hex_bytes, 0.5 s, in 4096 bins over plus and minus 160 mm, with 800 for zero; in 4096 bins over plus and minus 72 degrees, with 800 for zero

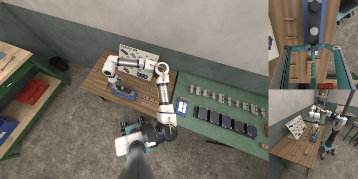R -177 814 364, 0 100 0, -76 0 -65, 21, tips 0 -17 198, 15 7 199, -15 9 199. Base. Camera 941, 0 93 37, 100 0 0

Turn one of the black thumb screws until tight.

7FA7FA7FB8008029B5D9580074483690387485472A879849800800800
